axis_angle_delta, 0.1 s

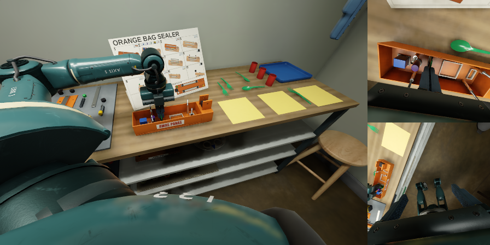R 411 -65 384, 0 0 -100, 0 -100 0, 110. L 383 354 56, 0 0 -100, 76 -65 0, 2. Base. Head 34 46. Camera 96 46 433, 57 39 -72, 57 -82 0

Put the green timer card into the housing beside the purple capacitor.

left position: 0.0 0.0 -0.5; gripper: 0.0
base: 0.0 0.0 0.0
